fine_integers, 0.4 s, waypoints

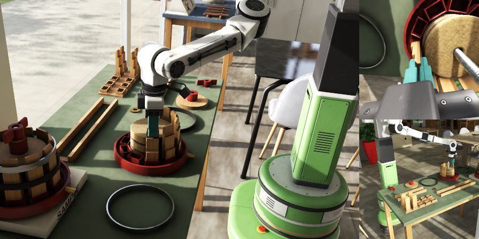R 508 557 135, -1 0 -100, 28 -96 0, 8. Base. Camera 290 1507 692, 13 -88 -47, -98 -18 7
50754,55666,13464,-31094,-4454,114,789,0,0,0

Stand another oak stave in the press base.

50757,55673,13427,-31097,-4451,87,1989,5,-8,-1
